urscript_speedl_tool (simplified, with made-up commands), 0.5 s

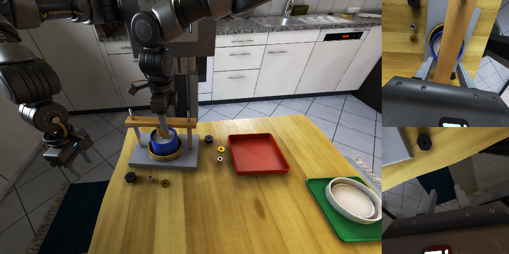R -351 442 321, 0 100 0, -10 0 -99, 44. L -98 381 463, 0 100 0, 10 0 100, 58. Base. Camera 1324, -2 66 75, 100 3 0

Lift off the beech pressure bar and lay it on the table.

right: speedl(in_tool([0.000, 0.000, 0.000, 0.00, 0.00, 0.00]), a=5)
right: rq_move(153)
left: speedl(in_tool([0.001, -0.001, -0.006, 0.00, 0.00, 0.00]), a=5)
left: rq_move(197)
set_base([0.000, 0.000, 0.000])
